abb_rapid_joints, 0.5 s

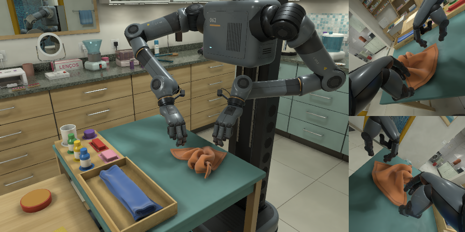R joints 65 50 -103 117 31 -24 37, 410 37 59, 2 4 -100, 25 97 5, 40, tips 17 18 123, 26 75 125, 6 75 125, -13 40 67. L joints -42 28 -47 134 -46 -66 69, 283 150 60, 6 0 -100, -95 -31 -5, 31, tips 17 -23 123, 26 -71 124, 6 -70 124, -13 -41 66. Torso joints 729. Base. Camera 969 755 544, -56 -73 -39, -79 61 -2
T_ROB_R: MoveAbsJ [64.5,49.5,-103.4,116.8,30.7,-23.7,36.6], vmax, fine, tool0;
T_ROB_R: g_MoveTo 40.3;
T_ROB_R: Set_thumb [16.9,18.2,123.3];
T_ROB_R: Set_index [26.1,75.0,124.9];
T_ROB_R: Set_middle [5.6,75.1,124.7];
T_ROB_R: Set_ring [-13.1,40.3,66.6];
T_ROB_L: MoveAbsJ [-41.6,28.4,-46.7,134.3,-46.2,-65.7,68.7], vmax, fine, tool0;
T_ROB_L: g_MoveTo 30.8;
T_ROB_L: Set_thumb [17.2,-23.2,123.2];
T_ROB_L: Set_index [25.7,-70.6,124.4];
T_ROB_L: Set_middle [5.6,-70.5,124.4];
T_ROB_L: Set_ring [-13.2,-40.7,66.2];
Set_torso [729.2];
Set_base [0.0,0.0,0.0];

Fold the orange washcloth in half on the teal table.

T_ROB_R: MoveAbsJ [58.0,45.9,-102.6,110.0,26.3,-21.3,35.6], vmax, fine, tool0;
T_ROB_R: g_MoveTo 40.7;
T_ROB_R: Set_thumb [17.0,17.9,123.7];
T_ROB_R: Set_index [26.2,75.5,124.7];
T_ROB_R: Set_ring [-13.4,40.1,65.9];
T_ROB_L: MoveAbsJ [-40.0,27.9,-45.8,126.4,-47.0,-60.9,73.6], vmax, fine, tool0;
T_ROB_L: g_MoveTo 30.7;
T_ROB_L: Set_thumb [17.2,-23.4,123.2];
T_ROB_L: Set_index [25.8,-71.3,124.3];
T_ROB_L: Set_middle [5.6,-71.2,124.2];
T_ROB_L: Set_ring [-13.5,-40.6,66.0];
